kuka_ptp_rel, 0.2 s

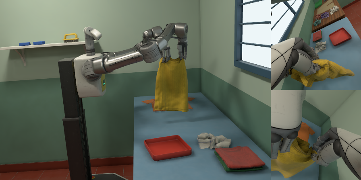R joints 96 40 -56 79 107 -76 -13, 696 0 1263, 0 -1 -100, 25 97 -1, 3, tips 18 44 132, 25 63 135, 6 64 135, -11 58 131. L joints 88 49 -48 114 95 -76 19, 569 -2 1254, 1 0 -100, -37 93 0, 2, tips 17 -43 133, 24 -61 135, 6 -62 135, -11 -57 131. Torso joints 752. Base. Camera 363 -1894 1482, 0 98 -22, 100 -1 -7

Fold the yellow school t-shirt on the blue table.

R: PTP_REL {A1 1.17, A2 -1.45, A3 -1.79, A4 0.60, A5 -0.18, A6 1.93, A7 2.01}
R: GRIP(0.0)
L: PTP_REL {A1 -1.66, A2 3.19, A3 1.38, A4 2.43, A5 1.46, A6 -0.04, A7 -0.88}
L: GRIP(0.0)
